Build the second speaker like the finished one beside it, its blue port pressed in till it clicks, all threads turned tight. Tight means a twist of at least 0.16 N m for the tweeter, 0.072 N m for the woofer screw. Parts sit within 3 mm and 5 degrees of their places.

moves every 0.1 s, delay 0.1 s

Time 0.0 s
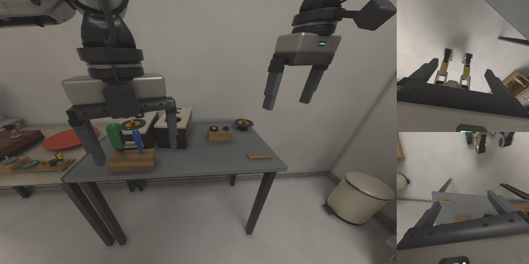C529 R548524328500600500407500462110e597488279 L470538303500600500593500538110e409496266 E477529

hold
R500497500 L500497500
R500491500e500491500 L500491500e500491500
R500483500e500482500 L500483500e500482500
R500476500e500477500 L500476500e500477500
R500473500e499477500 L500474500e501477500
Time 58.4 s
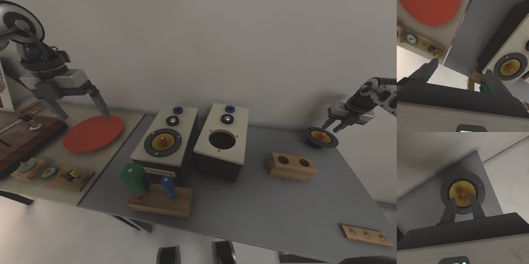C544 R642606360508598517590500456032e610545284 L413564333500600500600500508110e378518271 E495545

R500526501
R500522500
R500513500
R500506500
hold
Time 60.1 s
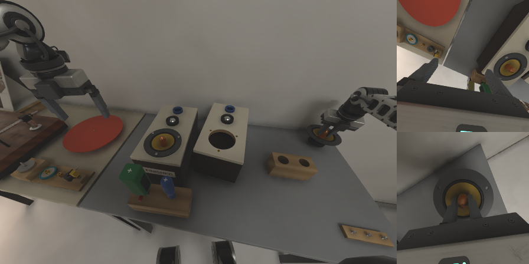C544 R637609359508598517591500458023e614544279 L412564333500600500600500508110e377518270 E495545

R454474487500496500500
R451477487500496501500
R450477487500496501500
R449477487500496500500
R449478487501496500500
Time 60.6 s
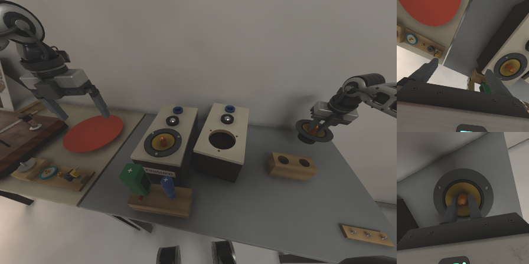C544 R612597352507598517593499464023e619540270 L412564333500600500600500508110e377518270 E495545

R449479487501496501500
R449479487500496501500e498494506
R448479488500496500500
R448480487500496500500
R448481486500496501500
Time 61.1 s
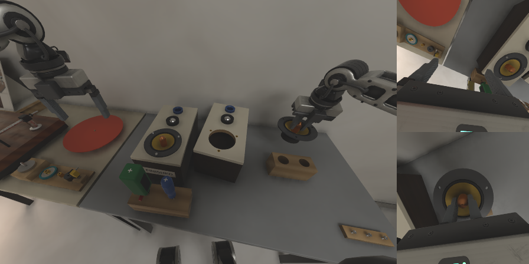C544 R585587345506598518596499471023e618538273 L412564333500600500600500508110e377518270 E495545

R449480487500496501500
R448481487500496500500
R448482487501495500500
R449483486501495500500
R449483486500496501500
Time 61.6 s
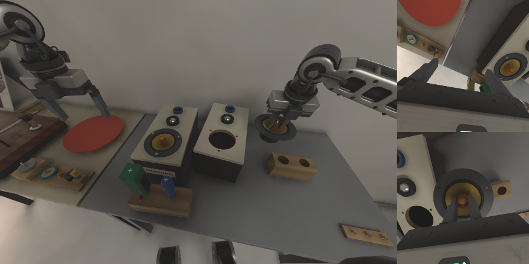C544 R557578337504598519598500479023e610539286 L413564333500600500600500508110e377518270 E495545

R448484487500496501500
R448486486500496500500e470494531
R448488486500496500500e467485530
R449490486500496500500e467478527
R453496487500496500500e468482523
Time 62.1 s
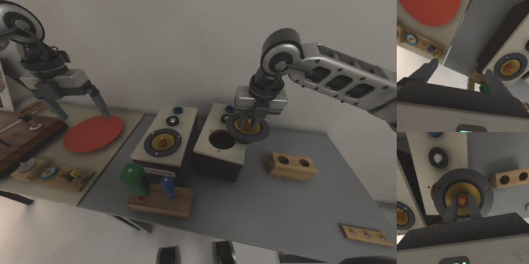C544 R529572330503598519599500486023e593533302 L412564333500600500600500508110e377518270 E495545

R461502489500497500500e472493518
R476509493e483501510
R489513497500499501500
R497508499
R500502499
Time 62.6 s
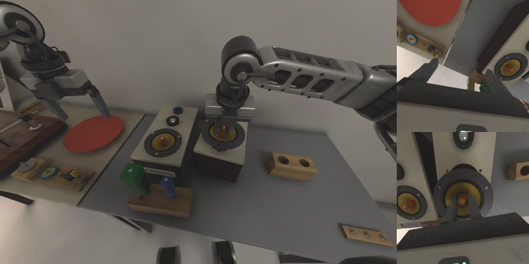C544 R515575327502598519599500490023e585533307 L412564333500600500600500508110e378518270 E495545

hold
hold
hold
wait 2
R503501507
R505505515
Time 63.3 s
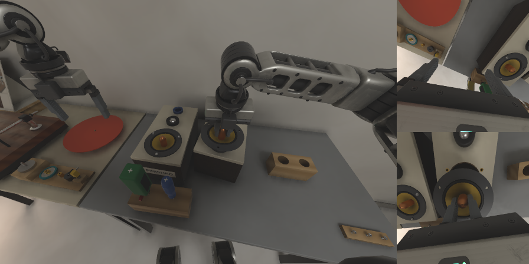C544 R515576327501598519600500490023e585533307 L413564333500600500600500508110e377518270 E495545

R507510520
R507512521
R506516515
R503519507
R501521501
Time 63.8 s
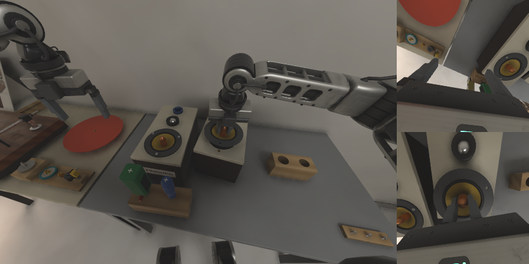C544 R518584336501598519600500490023e587537306 L413564333500600500600500508110e377518270 E495545

R500518500
R500513500
R500507500
hold
hold
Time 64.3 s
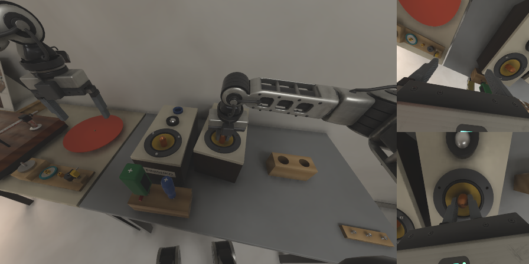C544 R519593336502598519600500490023e587541306 L412564333500600500600500508110e377518270 E495545

hold
hold
hold
hold
hold
R499498499
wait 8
R500500500500500500511
hold
hold
hold
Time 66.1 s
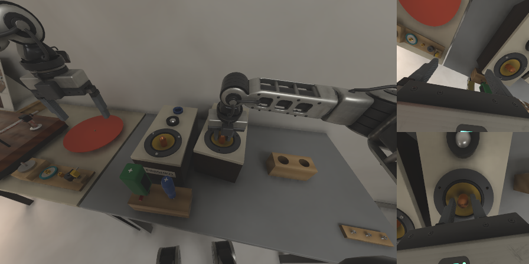C544 R518593336502598519600500490034e587541306 L413564333500600500600500508110e377518270 E495545

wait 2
R500490499
R500479499
R502471499500499500500
R506469498500497500497
R517475494499495500500
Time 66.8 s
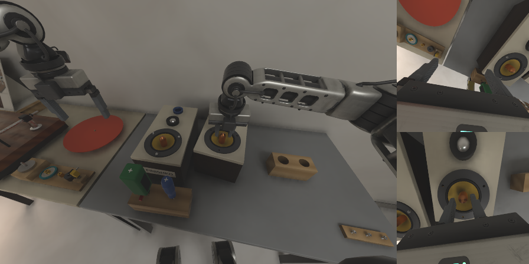C544 R519585336502598519600500491034e587538306 L413564333500600500600500508110e378518270 E495545

R528484489498493500500
R539495484498491500500
R545503481498489500500
R547509479497489499500
R546512478497489499496
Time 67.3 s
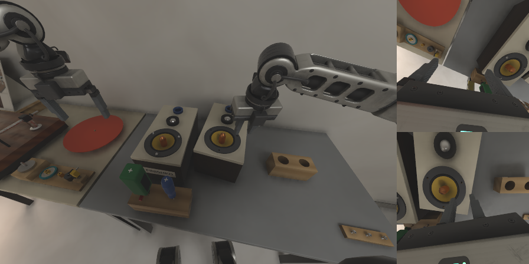C544 R535578329499599517600500505031e602535295 L412564333500600500600500508110e377518270 E495545

R545513476497489499500
R545515475497489500500
R544516475498489500500
R543517474498489499497
R542518473497489498500
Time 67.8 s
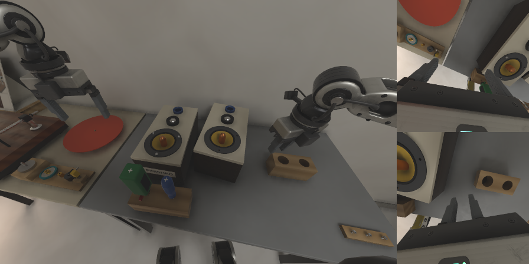C544 R562586315496599511596500528024e622534262 L412564333500600500600500508110e377518270 E495545

R541519472497489499500
R540519471498489499500
R540519470498489499500
R539519470498489499500e498488454
R538519469498489498497e496489455
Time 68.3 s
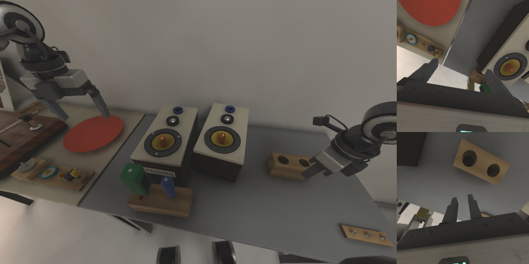C544 R584597299497600506588500547024e625527234 L412564333500600500600500508110e377518270 E495545

R537519468498489498500
R537520467498489498500
R536521466498489499500
R535521466498489499500
R531522468498489498500
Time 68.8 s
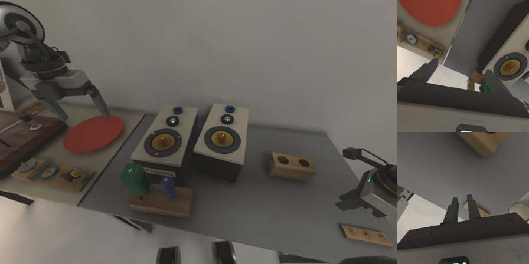C544 R602607283498600503578500562021e621521219 L413564333500600500600500508110e377518270 E495545

R526522473498490498500e495495489
R516520483499494499500e498502496
R507517492500497499500
R502510498
hold
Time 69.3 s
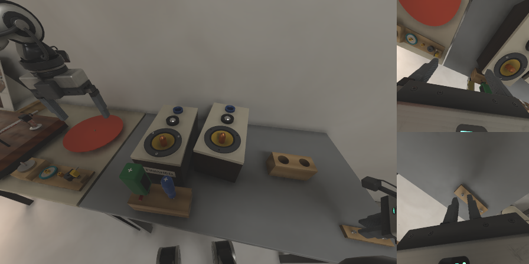C544 R613617271500600500569500573021e619518214 L412564333500600500600500508110e377518270 E495545

hold
hold
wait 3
R499508500
R499515499
R500516499
